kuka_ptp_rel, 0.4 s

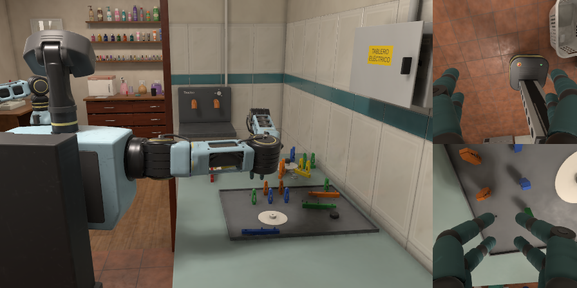R joints 78 78 -71 85 -93 94 9, 474 -494 112, 7 1 -100, -100 4 -7, 25, tips 19 -20 131, 19 21 131, -19 20 131, -19 -20 131. L joints 138 65 -118 113 113 -98 134, 406 283 226, 0 0 -100, 0 -100 0, 112, tips 19 66 131, 19 -66 131, -19 -66 131, -19 66 131. Torso joints 703. Base. Camera -738 -459 582, 95 9 -28, 10 -100 -1

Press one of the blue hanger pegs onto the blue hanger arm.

R: PTP_REL {A1 -1.44, A2 3.08, A3 -0.33, A4 0.24, A5 0.45, A6 0.23, A7 -9.99}
R: GRIP(25.4)
L: PTP_REL {A1 -0.07, A2 -0.07, A3 -0.02, A4 -0.11, A5 -0.01, A6 0.04, A7 -0.06}
